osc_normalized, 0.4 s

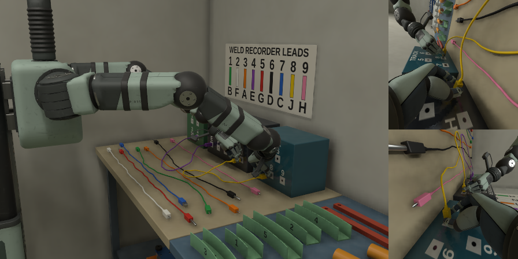R 659 -245 49, 58 7 -81, -10 99 2, 4, tips 13 27 104, 13 50 105, 6 38 54, -8 36 48. L 660 -71 46, 45 -4 -89, -5 100 -8, 2, tips 14 -29 104, 15 -50 106, 5 -38 53, -9 -36 47. Base. Camera -28 -1122 466, 43 87 -24, 90 -44 0

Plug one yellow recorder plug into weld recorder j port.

[0.048, -0.005, 0.000, 0.000, 0.000, 0.000, 1.00, -0.002, 0.014, -0.002, 0.000, -0.013, 0.001, 0.000, 0.000, 0.000, 0.000, 0.000, 0.000, -0.003, 0.001, 0.002, 0.000, 0.000, 0.000, 1.00, 0.000, 0.000, 0.000, 0.000, 0.000, 0.000, 0.000, 0.000, 0.000, 0.000, 0.000, 0.000, 0.000, 0.000, 0.000]
